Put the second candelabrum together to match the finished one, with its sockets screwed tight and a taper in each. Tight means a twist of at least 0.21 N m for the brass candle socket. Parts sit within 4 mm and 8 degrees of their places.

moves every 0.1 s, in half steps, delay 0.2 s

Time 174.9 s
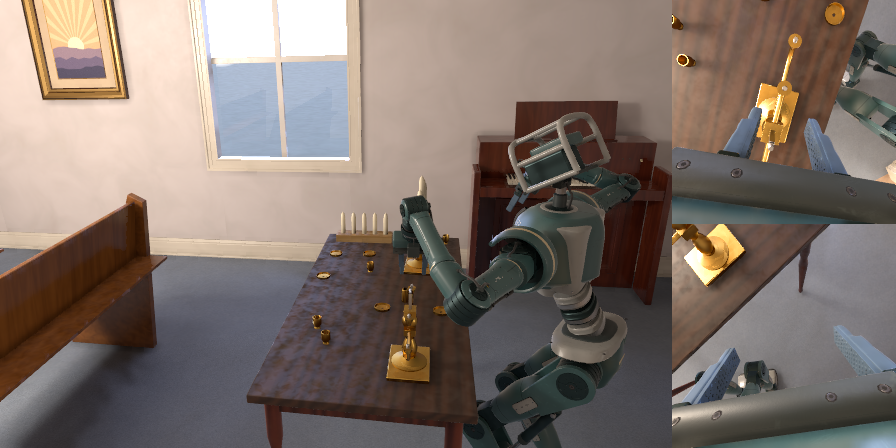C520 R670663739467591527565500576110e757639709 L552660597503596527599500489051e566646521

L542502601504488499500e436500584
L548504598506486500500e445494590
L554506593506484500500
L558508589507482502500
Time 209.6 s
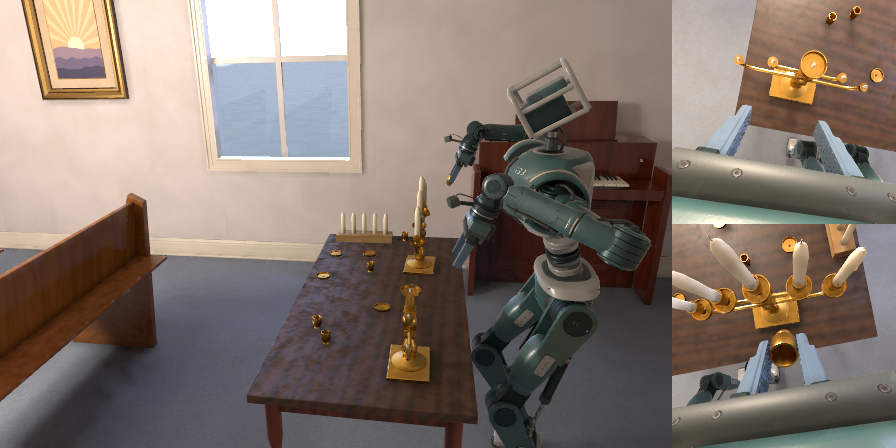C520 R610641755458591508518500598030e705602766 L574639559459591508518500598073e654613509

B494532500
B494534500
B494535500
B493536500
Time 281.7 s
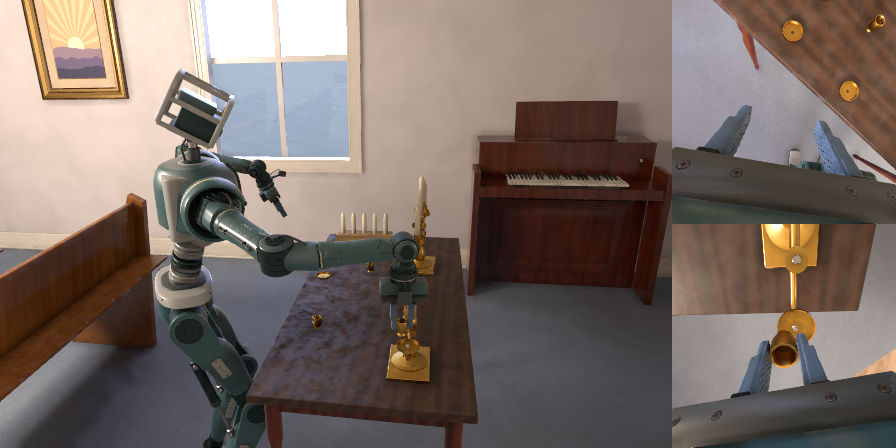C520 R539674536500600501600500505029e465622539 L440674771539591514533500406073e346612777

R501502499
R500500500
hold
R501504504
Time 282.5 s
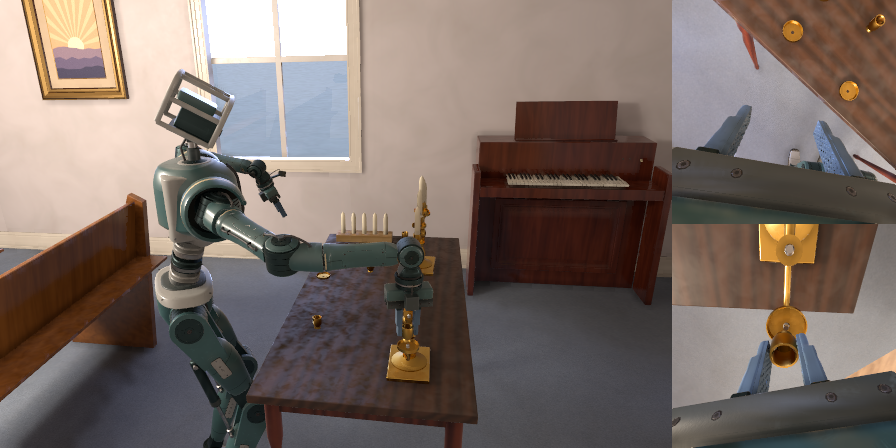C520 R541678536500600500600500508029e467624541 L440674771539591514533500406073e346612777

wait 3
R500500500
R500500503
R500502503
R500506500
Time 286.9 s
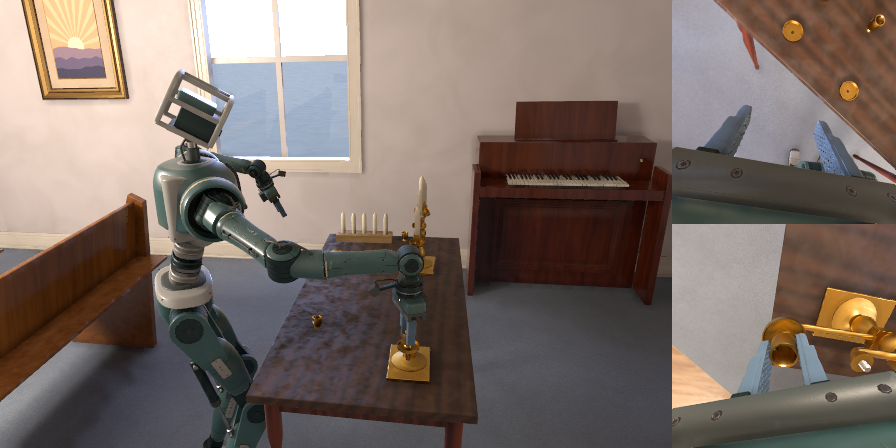C520 R542682537501600500478500598029e467628542 L440674771540591514533500406073e346612777

R499500499500446500500
R499500499501418501500
R500500500501400501500
R501500501500392500500
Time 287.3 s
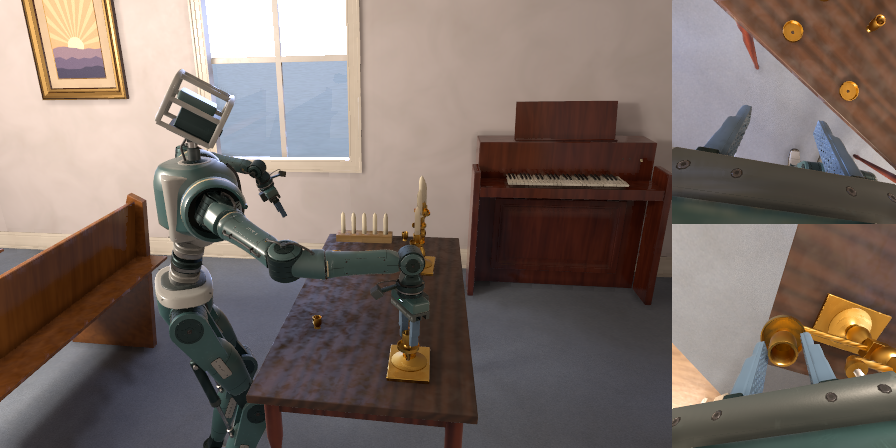C520 R542683537500600500442500582039e467628542 L440674771540591514533500406073e346612777

R500500500500390500500
R499500499501390501500
R500500500501392501500
R500500500501392501500
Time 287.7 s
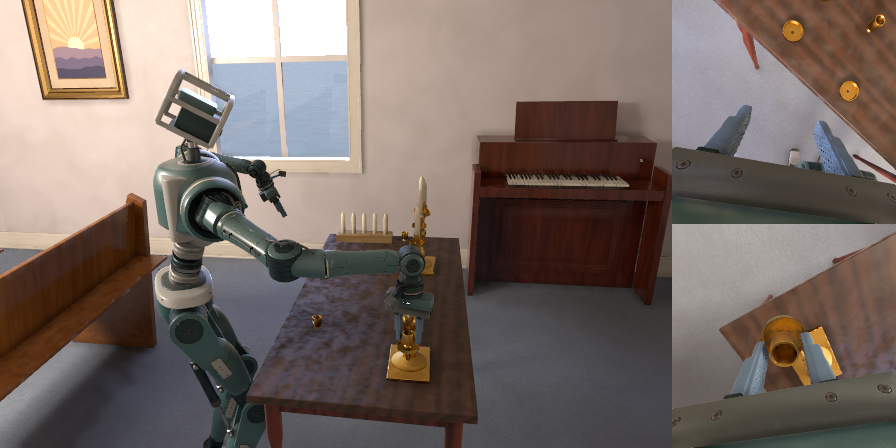C520 R542683537500600500401500513039e467627542 L440674771540591514533500406073e346612777

R500500500501392499500
R500500500501390499500
R500500500501390501500
R501500499501390501500
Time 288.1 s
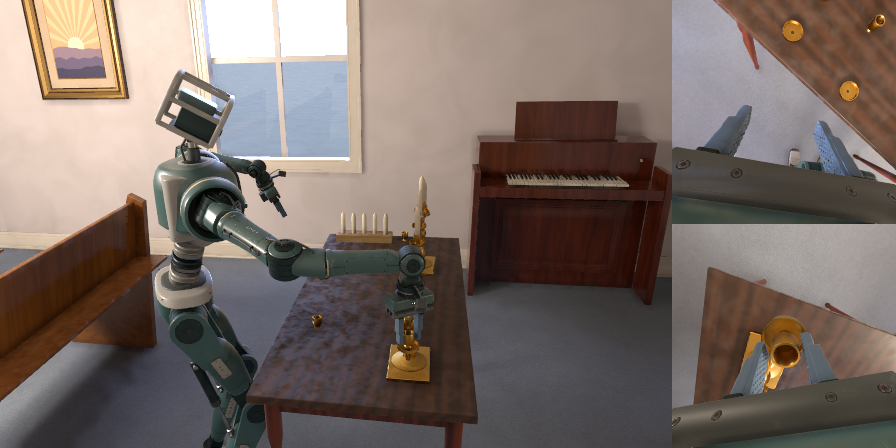C520 R542683537500600500423500436039e467627542 L440674771540591514533500406073e346612777

R501500499500392500500
R500500500500392500500
R500500500501390501500
R500500500501390501500
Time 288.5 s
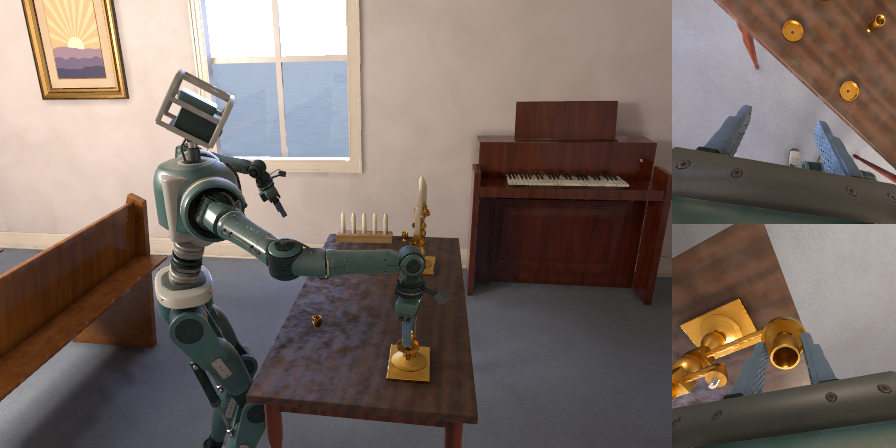C520 R542683537500600499485499401039e467627542 L440674771539591514533500406073e346612777

R500500500503392500500
R500500500503392500500
R500500500501390501500
R500500500500390500500
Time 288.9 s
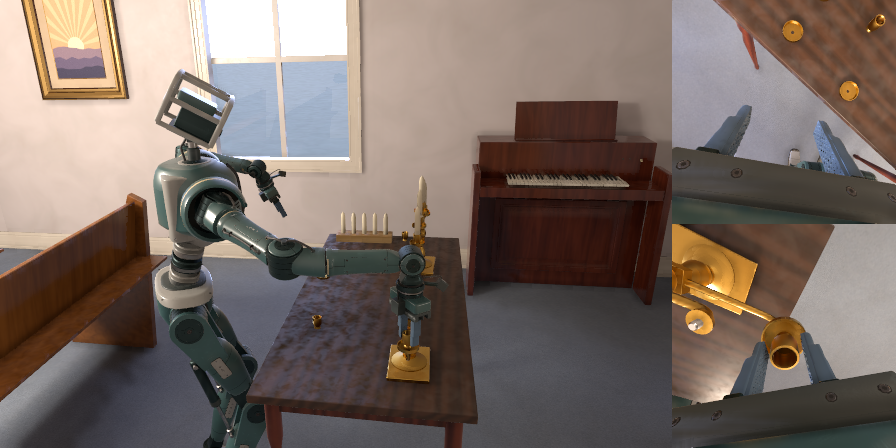C520 R542683537500600500571500429039e467626542 L440674771539591514533500406073e346612777

R500500500500390500500
R499500499501392501500
R500498500501396501500
R500500500501414501500
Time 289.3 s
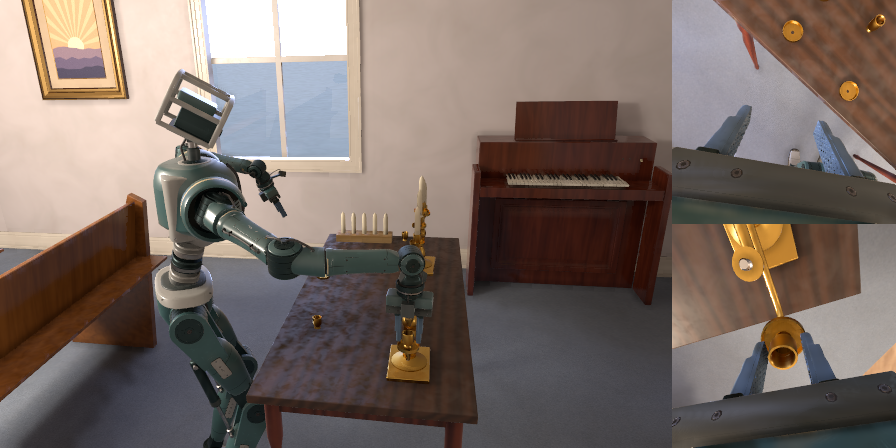C520 R542683537500600500600500505039e467626542 L440674771540591514533500406073e346612777

R500500500500434500500
R500500500500442500500
R500500500501448501500
R500500500501468501500
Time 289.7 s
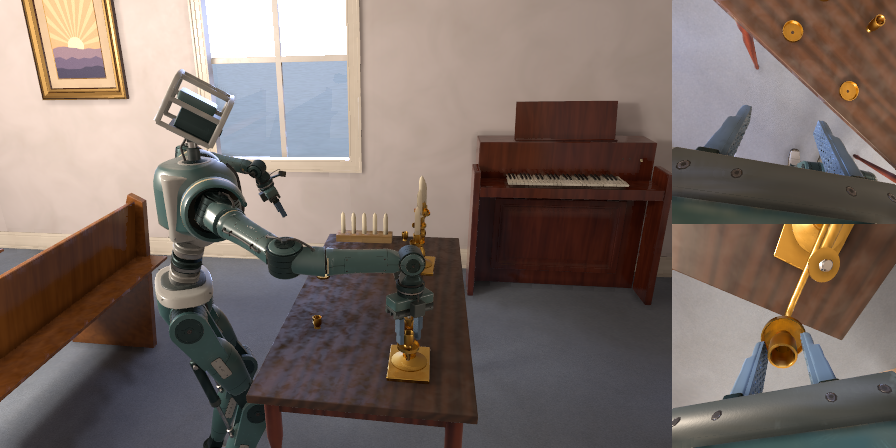C520 R542683537500600499582500558039e467626542 L440674771539591514533500406073e346612777

R500500500500490500500
hold
hold
R500500500500500500461
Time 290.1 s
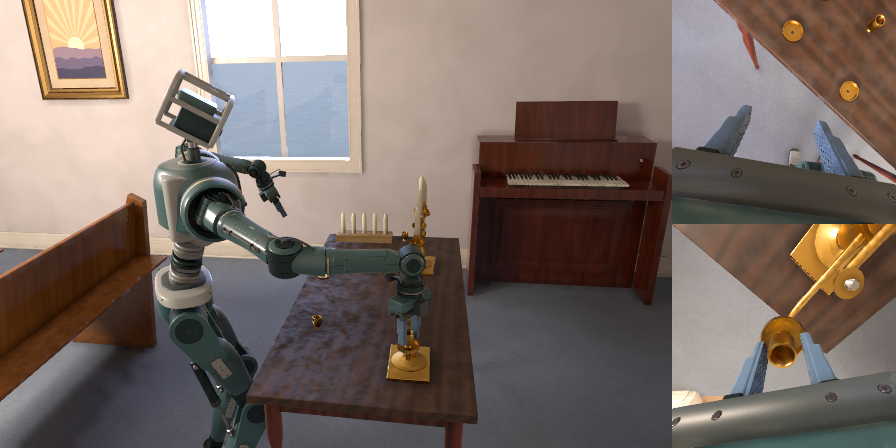C520 R542683537500600500573500568039e467625542 L440674771539591514533500406073e346612777

hold
hold
hold
hold
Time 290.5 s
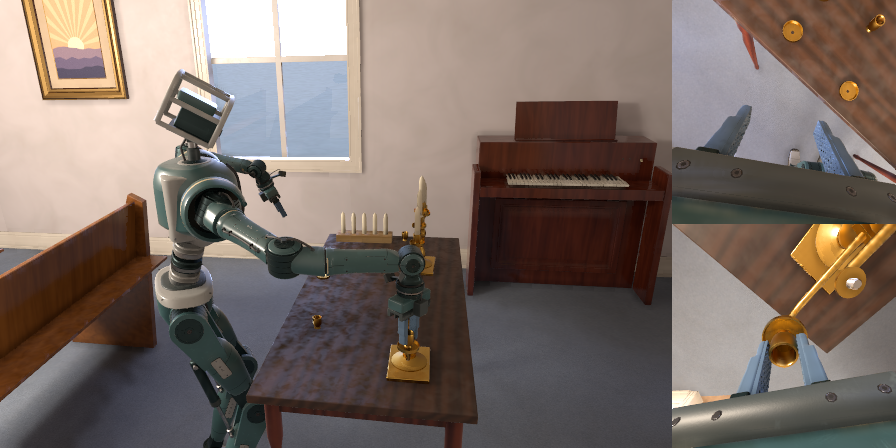C520 R542683537500600500573500568029e467625542 L440674771540591514533500406073e346612777

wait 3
R501500501500516500500
R501500501500540500500
R501500501499568499500
R501500501499592499500
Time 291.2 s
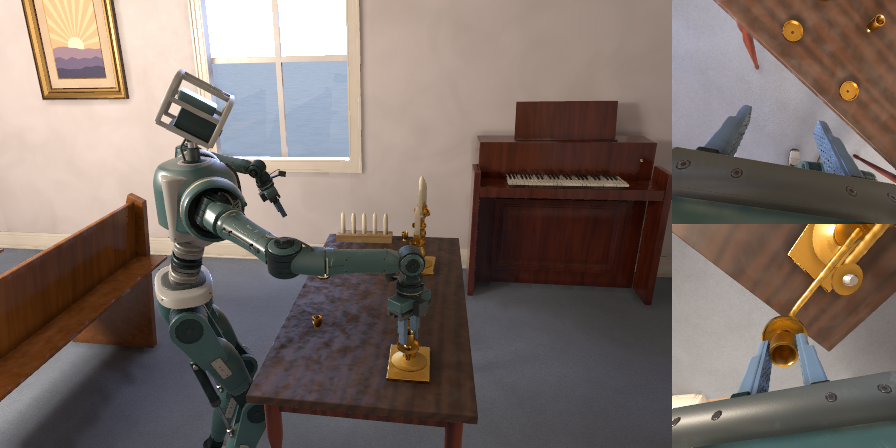C520 R542683537500600500582500557029e467626542 L440674771540591514533500406073e346612777

R501500501499606499500
R503500503497610500500
R503500503497610500500
R503502503497608500500
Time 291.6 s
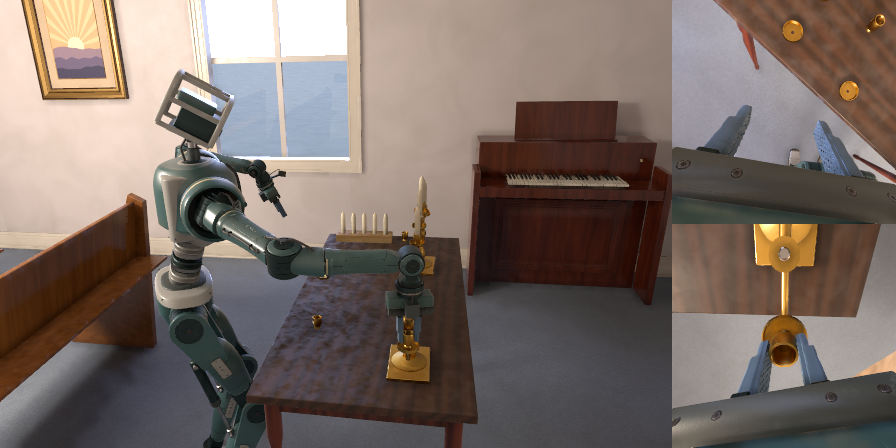C520 R542683537500600500599500485029e467626542 L440674771540591514533500406073e346612777

R501502501497608500500
R503502503497610500500
R503502503497610500500
R504502501497610500500
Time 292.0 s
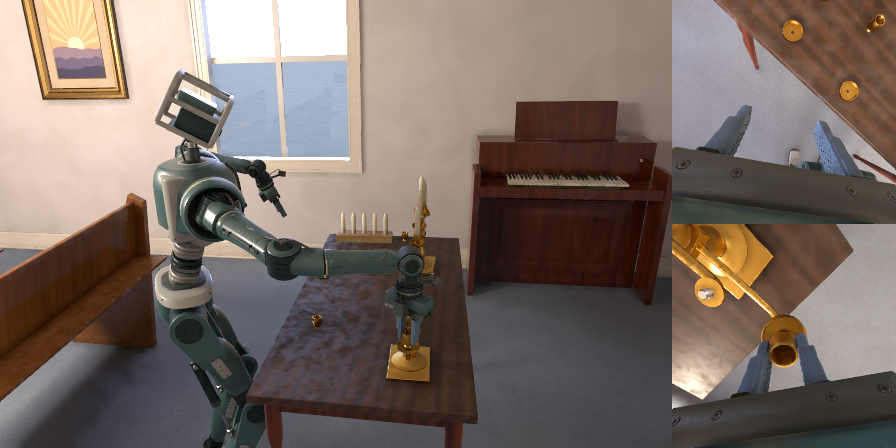C520 R542683537500600500547500412029e467626542 L440674771540591514533500406073e346612777

R504502501497608500500
R504500501497608500500e504494501
R504500501497610500500
R503502500497610500500
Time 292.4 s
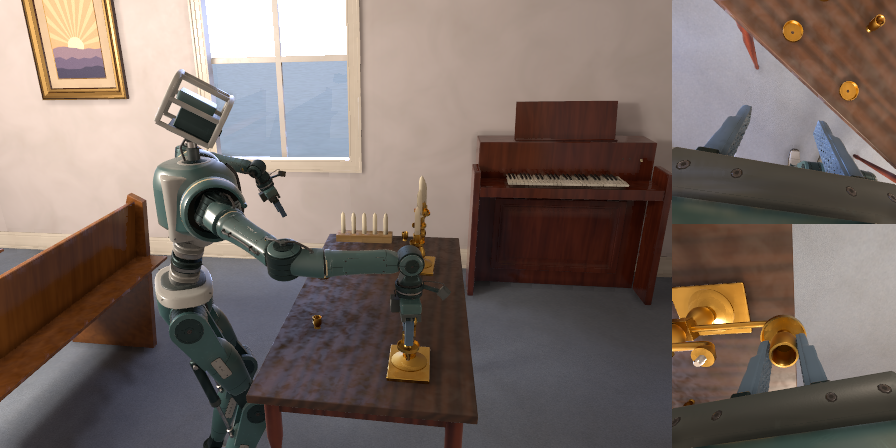C520 R542683537500600501467501406029e467626542 L440674771540591514533500406073e346613777

R503502500497610500500
R503502500497610500500
R503502500496610501500
R503502500496610501500
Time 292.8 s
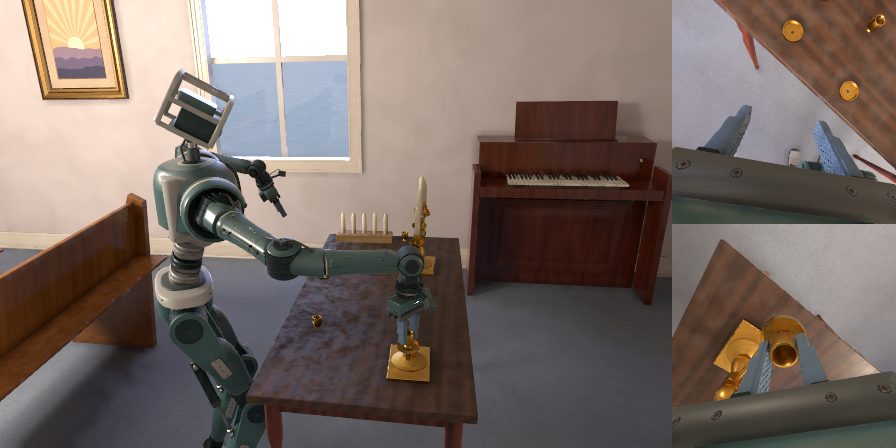C520 R542683537501600501413501452029e467626541 L440674771540591514533500406073e346613777

R503502500496610501500
R503502500496608501500
R501502499497610503500
R501502499497610503500
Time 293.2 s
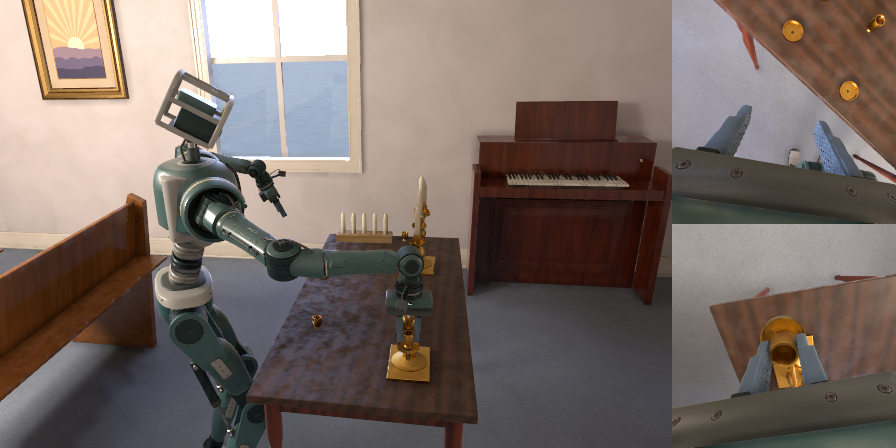C520 R542683537501600501405501532029e467627541 L440674771540591514533500406073e346613777

R500502500497598503500
R500502500497576503500
R500502500499562501500
R501500501499558501500
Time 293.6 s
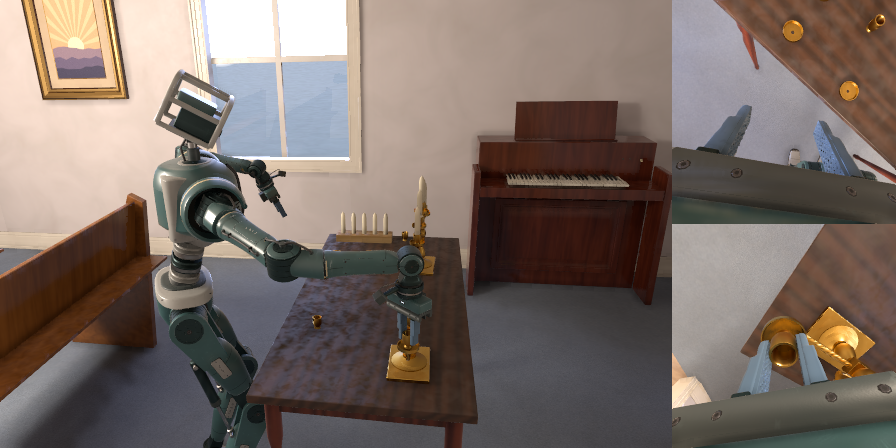C520 R542683537501600500449500586029e467628542 L440674771540591514533500406073e346613777

R501500501499544501500
R501500501499520501500
hold
hold
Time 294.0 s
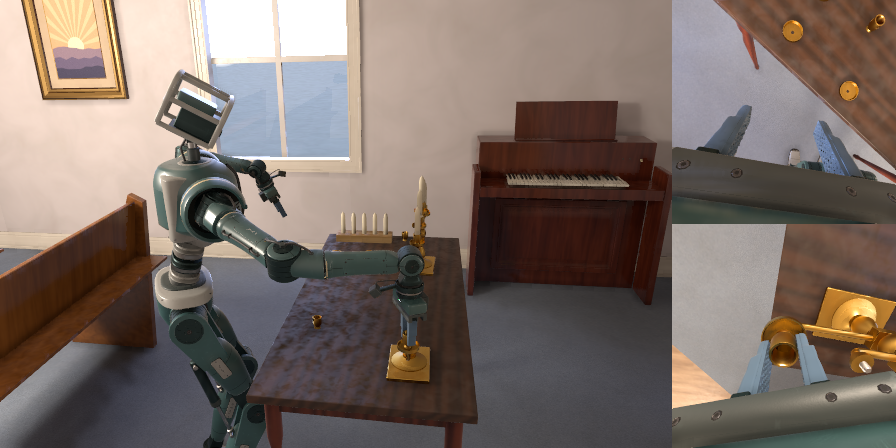C520 R542683537501600500479500598029e467628542 L440674771540591514533500406073e346613777

R500500500499498501510
hold
hold
R500500500
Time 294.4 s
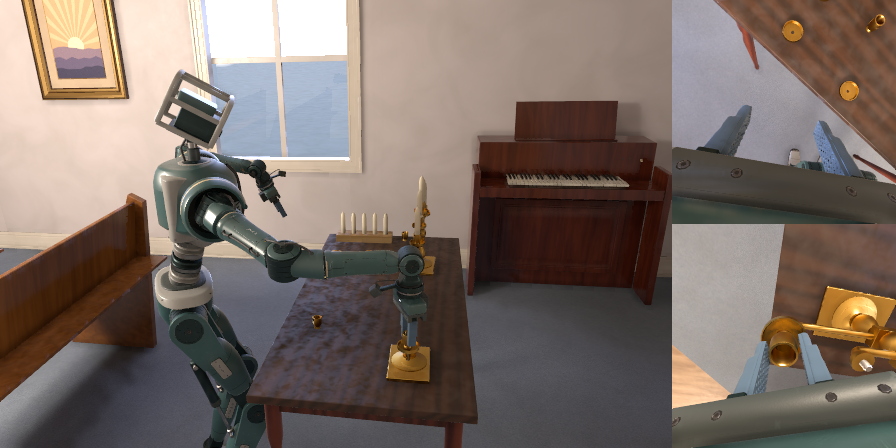C520 R542683537501600500478500598039e467628542 L440674771539591514533500406073e346613777

R500500500500496500500
R500500500500474500500
R500500500500446500500
R500500500501418501500
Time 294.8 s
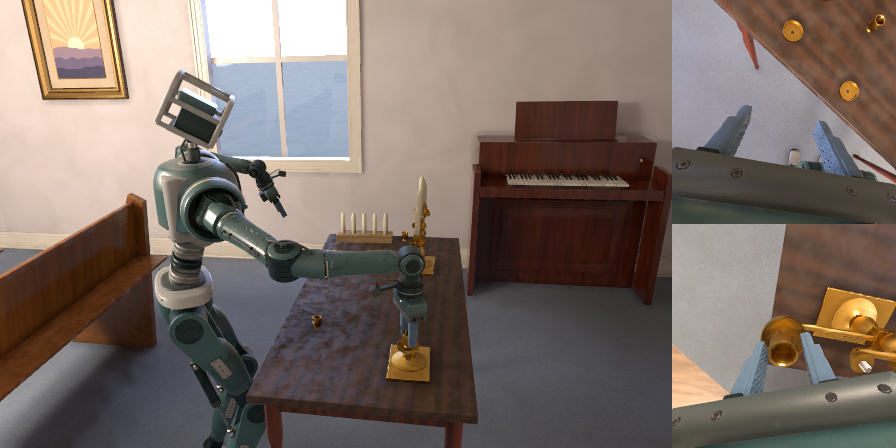C520 R542683537500600500465500594039e467628542 L440674771539591514533500406073e346613777

R500500500501400501500
R500502500500394500500
R500500500500390500500
R499500499501390501500
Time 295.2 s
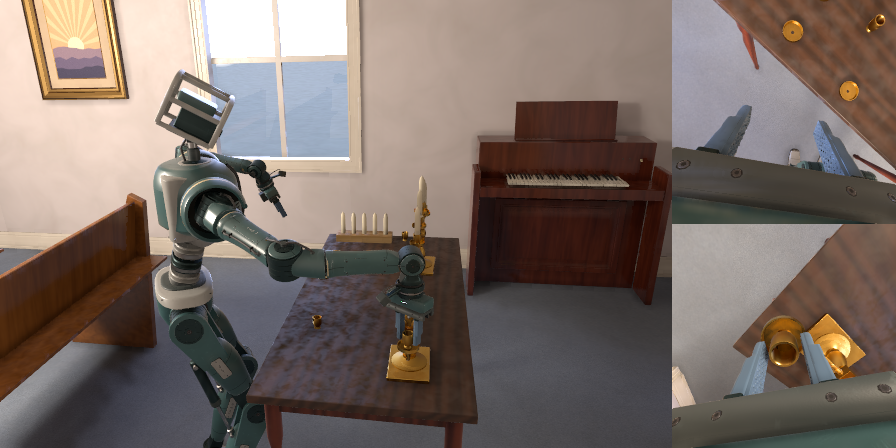C520 R542683537500600500410501544039e467627542 L440674771539591514533500406073e346613777

R500500500501392501500
R500500500500392500500
R500500500500390500500
R500500500501390501500
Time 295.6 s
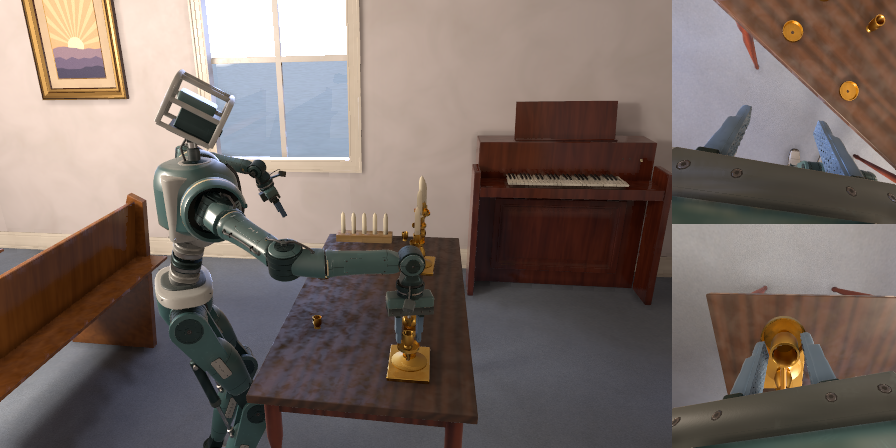C520 R542683537500600500404500474039e467627542 L440674771539591514533500406073e346613777

R500500500501392501500
R500500500503392500500
R500500500503390500500
R500500500500390500500
